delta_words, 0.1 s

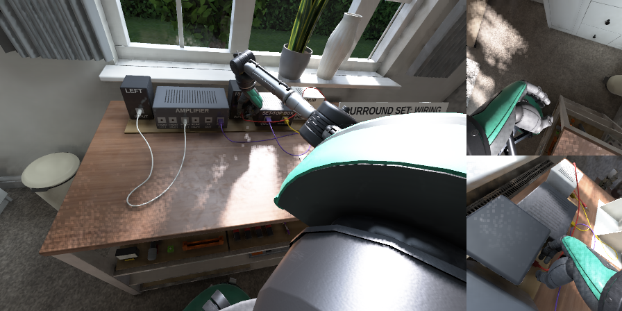R 95 426 649, -28 96 6, 94 26 23, 21, tips 15 28 124, 24 65 126, 6 64 125, -10 40 66, -21 39 60. L -503 279 -32, 18 75 64, 31 -66 69, 22, tips 15 -28 125, 24 -65 126, 6 -65 126, -10 -40 66, -21 -39 59. Base. Head -46 40. Camera 498, 9 72 68, 99 -12 0

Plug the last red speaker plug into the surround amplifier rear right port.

R right 8 up 12 near 28 tipaway 0 open 1t500499500i500501500m500501500r500500500l500500500 L right 1 near 1 open 1t500501500i500500500m500500500r500500500l500500500 B500500500
